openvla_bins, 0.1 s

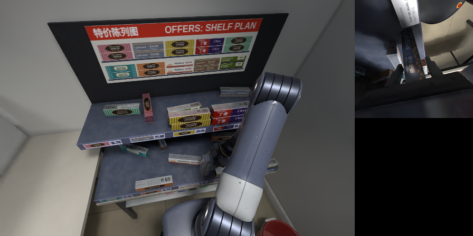R 155 247 774, -59 63 50, 17 71 -69, 61. Base. Head -10 46. Camera 840, 0 -70 -72

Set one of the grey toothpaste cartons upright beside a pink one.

127 127 126 132 144 112 142 128 128 128 128 128
